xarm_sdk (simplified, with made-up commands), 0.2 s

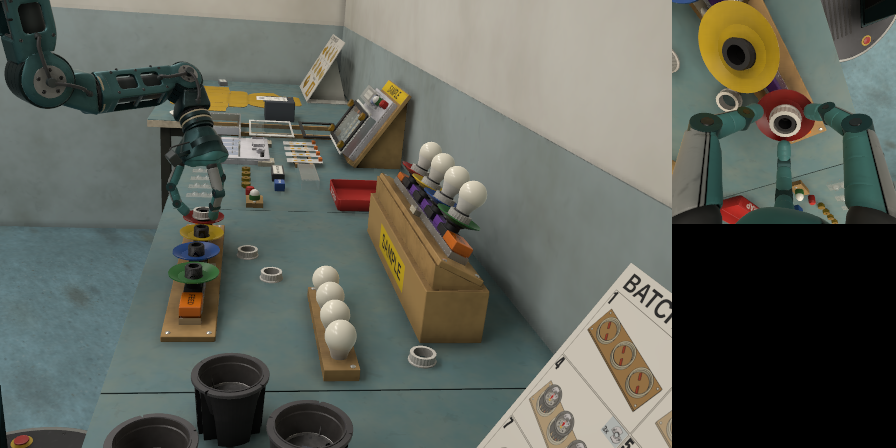R 355 163 880, 5 0 -100, -64 76 -3, 55, tips 0 -36 152, 31 18 153, -31 18 153. Base. Camera 643 -1067 1318, -2 94 -34, 100 5 7
arm.set_servo_cartesian([354.5, 162.9, 879.6, -178.4, 2.2, -139.9])
arm.set_gripper_position(318)
arm.move_thumb(0.0, -36.5, 152.3)
arm.move_index(31.0, 17.9, 152.9)
arm.move_middle(-30.7, 17.7, 152.8)
base.move(0.0, 0.0, 0.0)

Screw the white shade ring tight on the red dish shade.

arm.set_servo_cartesian([357.9, 163.7, 880.6, -177.9, 4.1, -139.8])
arm.set_gripper_position(369)
arm.move_thumb(0.0, -40.3, 153.1)
arm.move_index(35.1, 20.5, 152.8)
arm.move_middle(-34.9, 20.3, 152.7)
base.move(0.1, 0.0, 0.0)
